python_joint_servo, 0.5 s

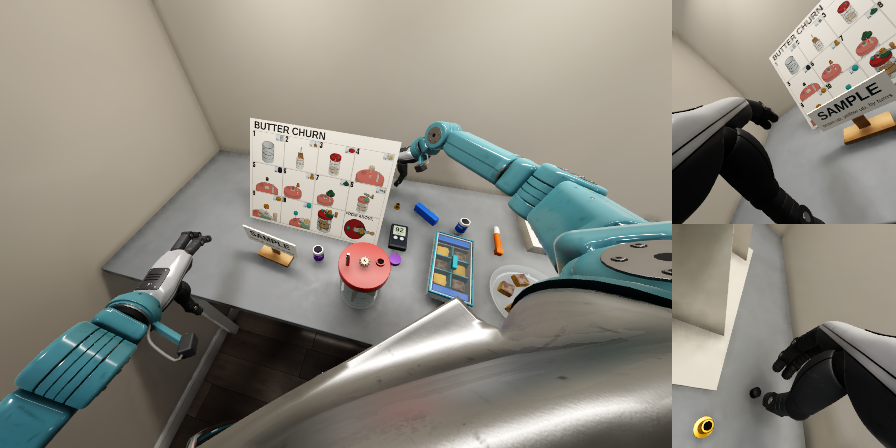R joints 48 56 -44 63 84 -51 -29, 553 -465 68, 0 0 -100, 94 35 0, 28, tips 15 26 124, 24 68 125, 7 69 125. L joints 22 45 -46 137 5 -62 47, 419 120 142, 37 -16 -91, -84 36 -41, 96, tips 16 25 116, 21 -119 116, 4 -119 117. Torso joints 400. Base. Head -27 51. Camera 108 -34 570, 56 -28 -78, -45 -89 0
right.servo_j([0.834, 0.983, -0.765, 1.106, 1.458, -0.884, -0.507])
right.gripper.move(0.028)
right.move_thumb(0.015, 0.026, 0.124)
right.move_index(0.024, 0.068, 0.125)
right.move_middle(0.007, 0.069, 0.125)
left.servo_j([0.382, 0.791, -0.802, 2.397, 0.090, -1.087, 0.813])
left.gripper.move(0.096)
left.move_thumb(0.016, 0.025, 0.116)
left.move_index(0.021, -0.119, 0.116)
left.move_middle(0.004, -0.119, 0.117)
torso.move(0.400)
base.move(0.000, 0.000, 0.000)
head.move(-0.463, 0.898)

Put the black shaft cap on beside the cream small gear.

right.servo_j([0.812, 0.939, -0.760, 1.036, 1.466, -0.847, -0.565])
left.move_thumb(0.015, 0.026, 0.115)
left.move_index(0.021, -0.120, 0.116)
